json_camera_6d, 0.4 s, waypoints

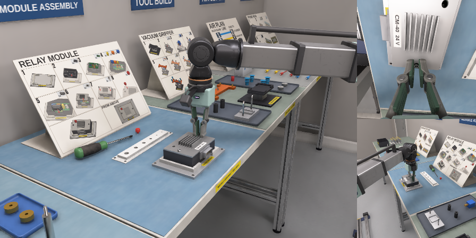R 61 34 950, 1 93 37, -91 -14 39, 8. Camera 446, -1 -93 -37
{"arm": {"position": [0.061, 0.034, 0.950], "rotation": [-0.413, 0.339, -0.845, -0.911, -0.139, 0.389], "gripper": 0.008}}

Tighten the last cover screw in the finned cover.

{"arm": {"position": [0.060, 0.033, 0.952], "rotation": [-0.981, 0.075, -0.177, -0.192, -0.360, 0.913], "gripper": 0.000}}
